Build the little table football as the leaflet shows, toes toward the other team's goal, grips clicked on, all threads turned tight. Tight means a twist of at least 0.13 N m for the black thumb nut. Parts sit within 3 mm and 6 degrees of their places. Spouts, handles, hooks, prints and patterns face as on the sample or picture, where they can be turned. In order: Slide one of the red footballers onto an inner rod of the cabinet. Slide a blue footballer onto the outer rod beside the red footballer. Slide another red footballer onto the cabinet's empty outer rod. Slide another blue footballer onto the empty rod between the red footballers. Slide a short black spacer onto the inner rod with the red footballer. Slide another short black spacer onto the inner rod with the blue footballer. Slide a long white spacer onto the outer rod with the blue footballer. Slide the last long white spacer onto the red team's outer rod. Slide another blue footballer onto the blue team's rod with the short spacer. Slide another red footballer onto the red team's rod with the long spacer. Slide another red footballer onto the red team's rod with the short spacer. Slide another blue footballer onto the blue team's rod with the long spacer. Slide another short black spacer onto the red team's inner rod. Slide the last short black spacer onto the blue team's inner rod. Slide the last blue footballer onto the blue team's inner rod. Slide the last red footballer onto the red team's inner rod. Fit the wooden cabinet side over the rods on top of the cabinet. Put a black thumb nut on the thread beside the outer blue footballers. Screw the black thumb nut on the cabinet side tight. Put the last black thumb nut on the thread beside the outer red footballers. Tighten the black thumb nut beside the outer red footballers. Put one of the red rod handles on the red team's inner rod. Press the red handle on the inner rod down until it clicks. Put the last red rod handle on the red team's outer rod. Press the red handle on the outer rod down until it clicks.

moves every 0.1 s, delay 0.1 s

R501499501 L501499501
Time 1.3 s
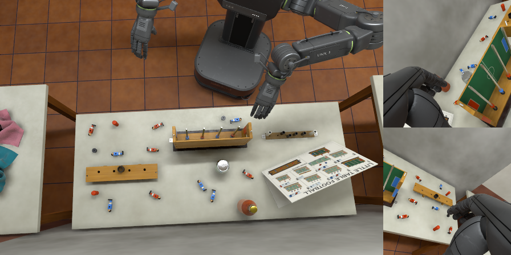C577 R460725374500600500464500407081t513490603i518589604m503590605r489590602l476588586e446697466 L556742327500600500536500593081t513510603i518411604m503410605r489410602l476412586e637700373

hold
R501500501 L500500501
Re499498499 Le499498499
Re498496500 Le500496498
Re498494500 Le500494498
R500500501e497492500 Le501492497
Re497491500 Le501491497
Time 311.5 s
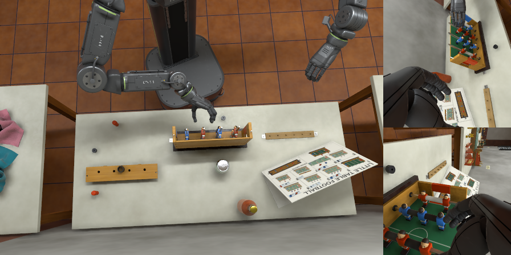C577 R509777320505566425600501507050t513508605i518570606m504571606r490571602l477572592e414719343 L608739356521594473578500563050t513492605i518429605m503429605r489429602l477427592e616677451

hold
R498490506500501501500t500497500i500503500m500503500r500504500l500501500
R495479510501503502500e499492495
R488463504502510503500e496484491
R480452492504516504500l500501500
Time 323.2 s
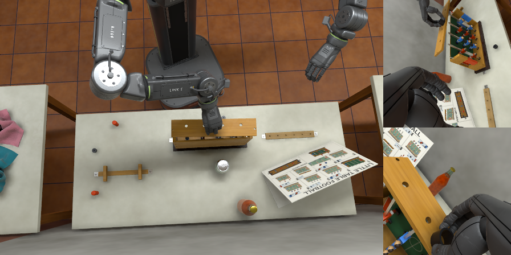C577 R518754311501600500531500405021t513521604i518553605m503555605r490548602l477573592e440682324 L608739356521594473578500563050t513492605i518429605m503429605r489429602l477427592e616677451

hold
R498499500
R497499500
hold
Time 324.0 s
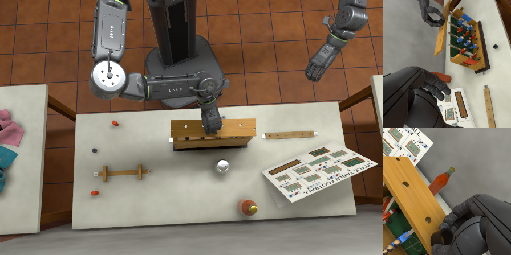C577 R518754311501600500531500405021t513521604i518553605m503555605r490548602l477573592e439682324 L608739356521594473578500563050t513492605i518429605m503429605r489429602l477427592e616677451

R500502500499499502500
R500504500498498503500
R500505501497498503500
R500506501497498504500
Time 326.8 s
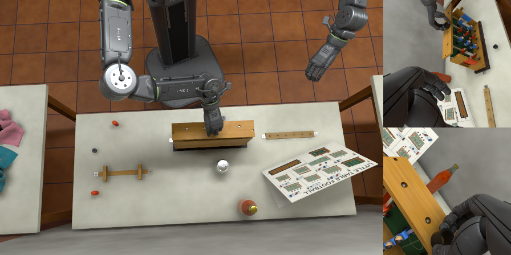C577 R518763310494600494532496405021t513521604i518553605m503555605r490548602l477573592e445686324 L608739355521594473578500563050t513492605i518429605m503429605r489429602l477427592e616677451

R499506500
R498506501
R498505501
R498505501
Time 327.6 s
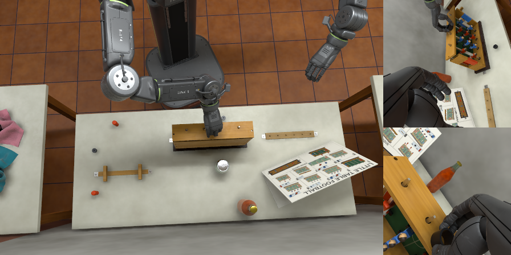C577 R518767310494600494532496405021t512521604i518553605m503555605r490548602l477573592e446689325 L608739356521594473578500563050t513492605i518429605m503429605r489429602l477427592e616677451

R499506500
R499505501
R498505501t503522493
R498505501
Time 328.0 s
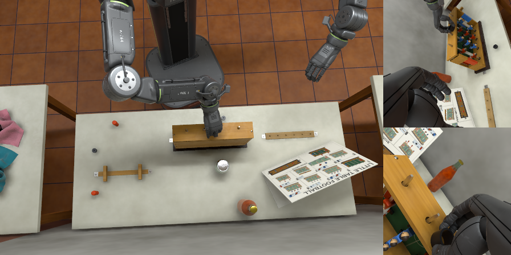C577 R518769310494600494532497405021t513521604i518553605m503555605r490548602l477573592e447691325 L608739355521594473578500563050t513492605i518429605m503429605r489429602l477427592e616677451

R499504500
hold
hold
hold
R498501501500500499500t501511497i499493498m501495498
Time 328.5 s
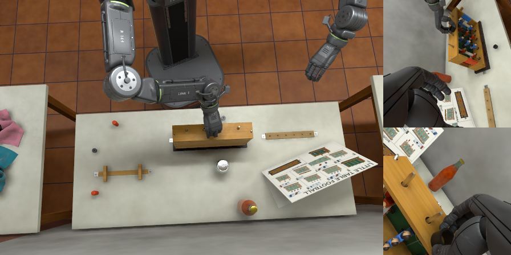C577 R519770310494600494532496405021t513521604i518553605m503555605r490548602l477573592e447691325 L608739356521594473578500563050t513492605i518429605m503429605r489429602l477427592e616677451

R498501501500500498500t499500500i500499500m500499500
Rt500499500i500501500m500501500r500501500l500501500
Rt500499500i500502500m500501500r500502500l500502500
Rt500498500i500502500m500502500r500503500l500502499
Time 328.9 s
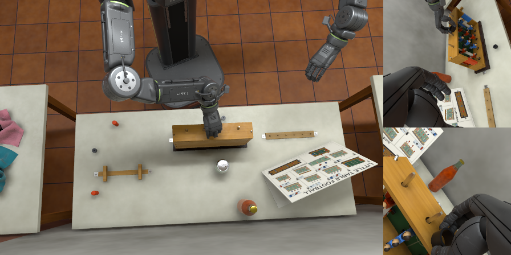C577 R519771310495600494532496406024t513519604i518555606m503557605r490549602l477574592e446692325 L608739355521594473578500563050t513492605i518429605m503429605r489429602l477427592e616677451

R498498500t500497500i500502500m500502500r500504500l500503499
R499491500500501501500t500493500i500511500m500509500r500510500l500507497
R499482500t500490500i500513500m500512500r500515500l499511495
R499471501500501502500t500492500l500507497e499480497
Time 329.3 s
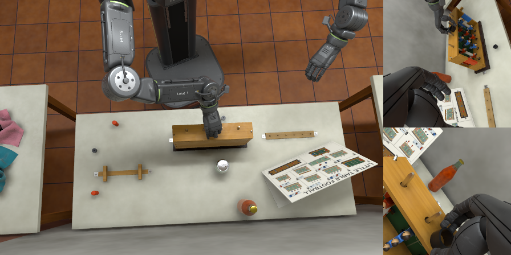C577 R518770310495600494532496405035t512515604i518562606m503563605r490556602l477577591e446692325 L608739356521594473578500563050t513492605i518429605m503429605r489429602l477427592e616677451

R496463499501500502500t500496500r500511500l499505498e495476497
R482464488505501502500l500502499e480472497
R465472477509503502500l499500500e464475499
R448486468511508501500l500498501e454483502
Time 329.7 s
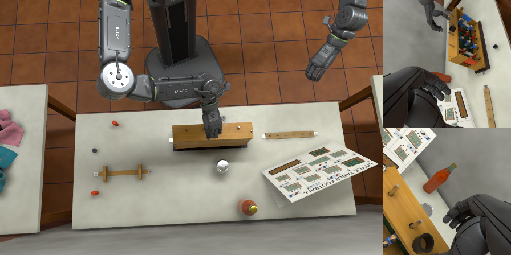C577 R514758307492600498531501405049t512509604i518570606m503570605r490570602l477582589e440682324 L609739356521594473578500563050t513492605i518429605m503429605r489429602l477427592e616678451

R439498467510511500500l500497502
R435508469508514500500l500496502
R433514472506515500500l500496502
R432518475504516500500l500496502e459505512
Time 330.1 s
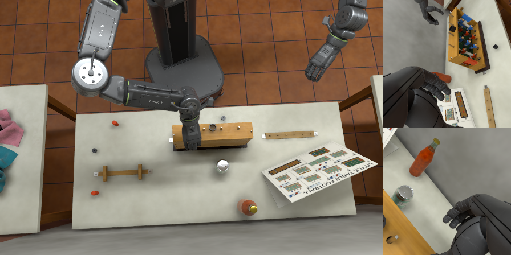C577 R494759297493599510517511402049t512509604i518570606m503570605r490570602l477578591e424681326 L608739355521594473578500563050t513492605i518429605m503429605r489429602l477427592e616678452

R431520478503516499500l500496501e460505514
R431522482502516499500l500498500e463505515
R431524485502516499500l500498500
R431525487501516499500l500498500
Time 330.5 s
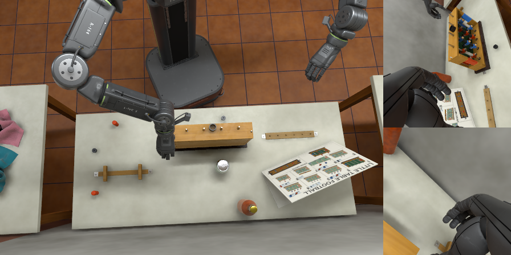C577 R472766290496599514499514401049t512509604i518570606m503570605r490570602l477572593e410683331 L608739355521594473578500563050t513492605i518429605m503429605r489429602l477427592e616677451

R431525489501516499500l500500499
R431526492500516499500l499502499
R431526495500516499500e475506517
R431527497499517500500
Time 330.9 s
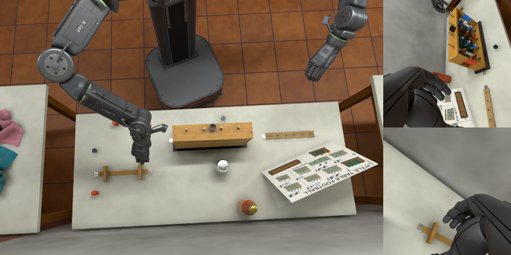C577 R452774287500599516484515403049t512509604i518570606m503570605r490570602l478569593e402685336 L608739355521594473578500563050t513492605i518429605m503429605r489429602l477427592e616677451

R432528499499516500500
R432529502498516500500
R432529504498516500500
R432529506497516501500
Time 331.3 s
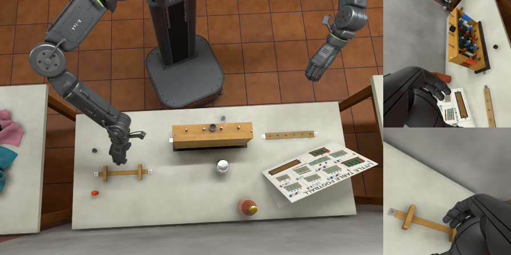C577 R427784287504599514464514408049t512509604i518570606m503570605r490570602l477569593e393688344 L608739355521594473578500563050t513492605i518429605m503429605r489429602l477427592e616677451

R433530508497516501500
R434531510496516502500
R435532512495516502500e496510507
R436533514494516503500
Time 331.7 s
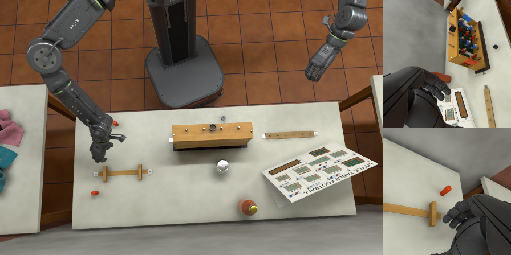C577 R408794289505599510449511415049t512509604i518570606m503570605r490570602l477569593e390691347 L608739355521594473578500563050t513492605i518429605m503429605r489429602l477427592e616677451

R440534515494516504500
R452531514494513504500
R467526512494509505500
R482516508
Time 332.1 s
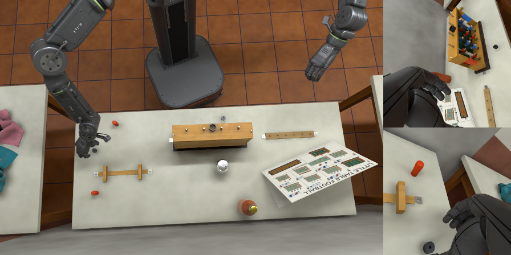C577 R388806293502600502435503424049t512509604i518570606m503570605r490570602l477569593e390698349 L608739355521594473578500563050t513492605i518429605m503429605r489429602l477427592e616677451

hold
R498502502499501501500
hold
hold
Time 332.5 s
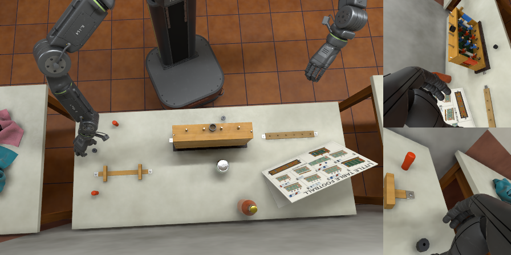C577 R386808294500600500433500426049t512509604i518570606m503570605r490570602l477569593e391700349 L608739355521594473578500563050t513492605i518429605m503429605r489429602l477427592e616677451

R500499500
R500504500t500505500i500496500m500495500r500495500l500502498
R501514499
R501524499t500505500i500495500m500495500r500495500
R501530499t500504500i500494500m500495500r500495500l499498499
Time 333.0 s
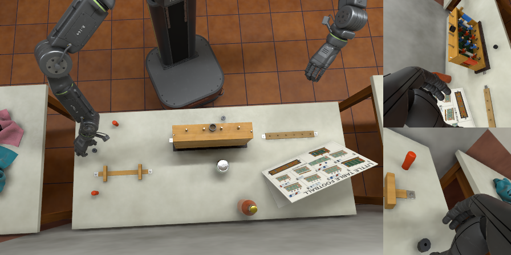C577 R386810294500600500433500426041t512513604i518566606m503566605r490566602l477570592e393703348 L608739355521594473578500563050t513492605i518429605m503429605r489429602l477427592e616677451

R501529500t500504500i500494500m500495500r500495500l500495500
R501525500t500504500i500494500m500495500r500495500l500494500
R500517501t500504500i500493500m500495500r499495500l500494500
R500509501t500504500i500493500m500495500r499495500l500494500
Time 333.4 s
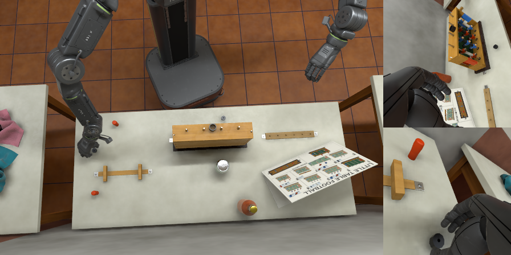C577 R386819293500600500433500426031t513516605i518560606m503561605r490561602l477566592e398710347 L608739355521594473578500563050t513492605i518429605m503429605r489429602l477427592e616677451

Rt500504500i500493499m500495500r500495500l500495500
Rt500504500i500493499m500495500r500495500l500495500
Rt500505500i500494500m500495500r500495500l500495500
Rt500505500m500495500r500495500l500495500
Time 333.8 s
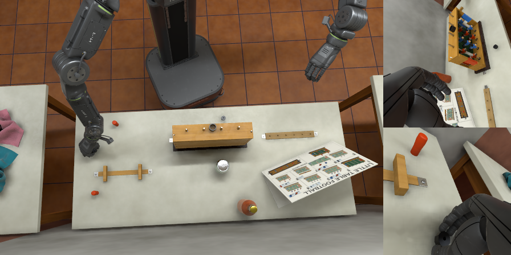C577 R386821293500600500433500426019t513521605i518551605m503554605r489554602l477558591e400712347 L608739355521594473578500563050t513492605i518429605m503429605r489429602l477427592e616677451

Rt500500499i500501500m500495500r500495500l500495500
Rt500499500m500495500r500495500l500495500
Rt500505499i500495499m500500499r500493500l500493500
Rt501512498i499492498m501500499r500495500l500492500
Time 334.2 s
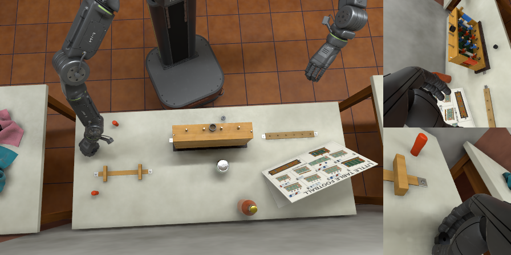C577 R386821293500600500433500426017t513521605i518551606m503550606r489549602l477553592e400712347 L608739355521594473578500563050t513492605i518429605m503429605r489429602l477427592e616677451

Rt501513497
Rt501512497i499493498m500497499
Rt501511497m500495498
hold
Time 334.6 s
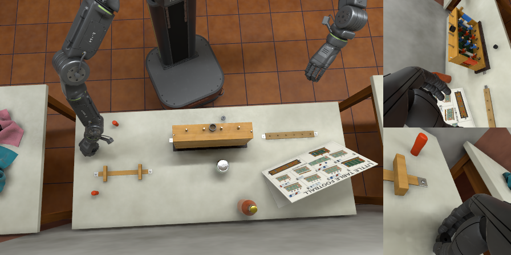C577 R386821293500600500433500426013t512525604i517549606m503551605r489544602l477545592e400712347 L608739355521594473578500563050t513492605i518429605m503429605r489429602l477427592e616677451

Ri500493497
hold
hold
R501500501
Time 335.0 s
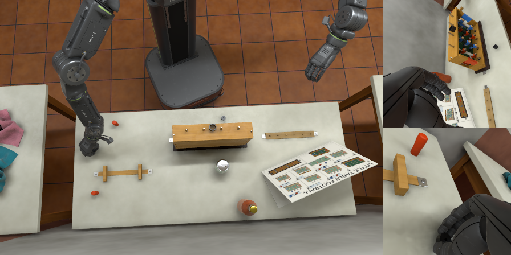C577 R386821293500600500433500426012t512525604i518548605m503551605r489544602l477545592e400712347 L608739355521594473578500563050t513492605i518429605m503429605r489429602l477427592e616677451

hold
hold
hold
R500494501
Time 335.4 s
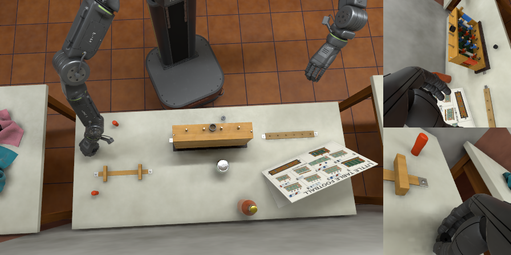C577 R386821293500600500433500426012t512525604i518548605m503551605r489544602l477545592e400712347 L608739355521594473578500563050t513492605i518429605m503429605r489429602l477427592e616677451

R501487501e493487497
R504477500501497499500e487477497
R510471500503494498500
R521468499505487498500
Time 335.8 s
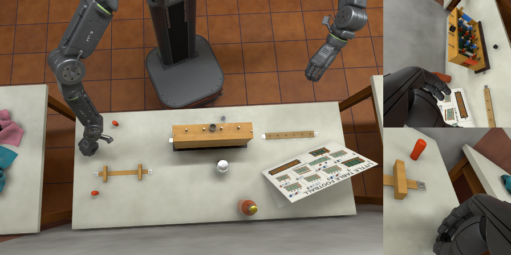C577 R388816293500600501435501424012t512525604i518548605m503551605r489544602l477545592e396706346 L608739355521594473578500563050t513492605i518429605m503429605r489429602l477427592e616677451

R531469499505482498500t501512497i499493498
R539470498505478498500t502514496i499492498m500495498e485477504
R544471498504477498500t502515496i499492497
R546472498504476499500i499491497
